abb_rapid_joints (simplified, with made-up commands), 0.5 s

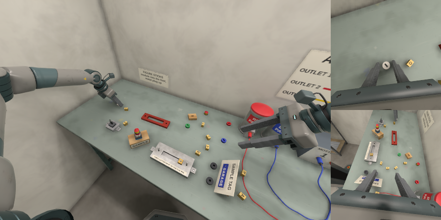R joints 43 67 -23 140 -82 82 -4, 431 -234 1051, 21 53 -82, 93 -36 0, 69. L joints 98 52 -123 78 -76 45 -9, 736 423 866, 30 -17 -94, -50 -87 0, 46. Torso joints 707. Base. Head 8 44. Camera 136 12 1436, 71 10 -70, 14 -99 0
T_ROB_R: MoveAbsJ [43.1,66.7,-23.5,140.1,-81.8,82.1,-4.2], v10, fine, tool0;
T_ROB_R: g_MoveTo 69.4;
T_ROB_L: MoveAbsJ [98.0,51.6,-122.5,78.4,-75.8,45.1,-9.0], v10, fine, tool0;
T_ROB_L: g_MoveTo 45.9;
Set_torso [706.9];
Set_base [0.0,0.0,0.0];
Set_head [8.1,44.1];

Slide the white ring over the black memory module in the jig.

T_ROB_L: MoveAbsJ [97.9,51.6,-122.4,78.2,-75.7,45.1,-9.1], v10, fine, tool0;
T_ROB_L: g_MoveTo 0.0;
Set_head [8.2,44.0];
